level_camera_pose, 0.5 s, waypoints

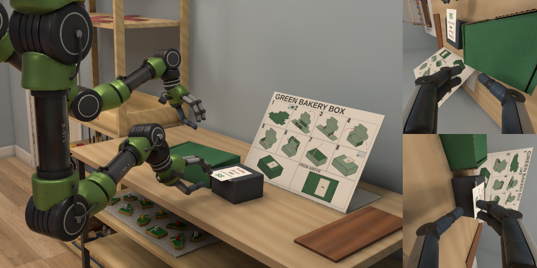R 13 535 1375, 77 38 51, 31 -93 21, 23, tips 0 -21 145, 12 19 146, -12 20 147. L -10 442 1656, 59 66 -47, -42 75 52, 29, tips 0 24 145, 12 -22 146, -12 -23 147. Base. Camera 614, 0 28 96, 100 -1 0
R503634594577538551531407521023t500500500i500500500m500500500 L497610664559566453458575552029t500500500i500500500m500500500 B500500500

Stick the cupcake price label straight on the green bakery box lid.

R512634598577538551531407521024 L497611664559566454459574552029
